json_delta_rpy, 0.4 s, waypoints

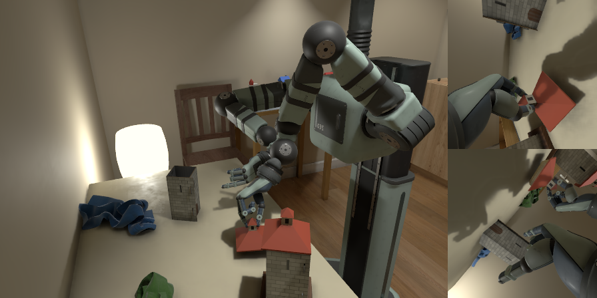R 447 -61 94, 84 -47 -26, 50 87 3, 60, tips 12 -10 103, 13 89 104, 5 36 62, -8 34 55. L 461 152 77, 15 48 -86, -96 28 0, 7, tips 12 -24 104, 14 -50 105, 5 -37 56, -8 -34 51. Base. Camera 721 756 568, -29 -87 -40, -94 33 -5

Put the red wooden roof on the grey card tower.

{"right": {"position": {"x": -0.6, "y": 0.1, "z": 0.3}, "thumb": {"thumb_x": 0.1, "thumb_y": 0.4, "thumb_z": 0.3}, "index": {"index_x": 0.0, "index_y": 0.1, "index_z": 0.0}, "middle": {"middle_x": 0.0, "middle_y": 0.0, "middle_z": 0.1}, "ring": {"ring_x": 0.0, "ring_y": 0.0, "ring_z": 0.1}}, "left": {"position": {"x": 11.2, "y": -21.2, "z": 55.8}, "rotation": {"roll": 0.1, "pitch": 0.1, "yaw": -12.4}, "grip": 0.00, "thumb": {"thumb_x": 3.5, "thumb_y": -27.4, "thumb_z": -11.6}, "index": {"index_x": 4.3, "index_y": 27.1, "index_z": -14.1}, "middle": {"middle_x": 0.0, "middle_y": 0.0, "middle_z": -2.6}, "ring": {"ring_x": -0.5, "ring_y": -0.5, "ring_z": -2.5}}}
